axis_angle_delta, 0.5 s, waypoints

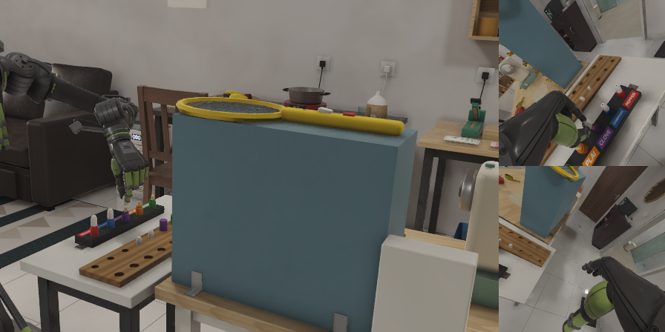R 482 -124 287, 0 0 -100, 100 0 0, 96, tips 15 -12 123, 21 106 124, 4 106 125, -13 107 122, -28 104 102. L 484 222 86, 1 -1 -100, -97 24 -1, 2, tips 15 -34 124, 16 -59 126, 7 -45 65, -10 -43 57, -22 -41 52. Base. Camera 1472 -646 538, -55 79 -27, 81 58 4

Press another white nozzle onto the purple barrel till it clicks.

right position: 0.0 0.0 0.0; rotation: 0.99 -0.11 0.02 0.1
left position: 0.1 -0.2 -0.5; rotation: 0.51 0.81 -0.29 0.1; gripper: 0.0; thumb: 0.1 -0.8 -0.2; index: 0.1 0.8 -0.2; middle: 0.0 0.0 0.0; ring: 0.0 0.0 0.0; little: 0.1 0.1 0.0
base: 0.0 0.0 0.0
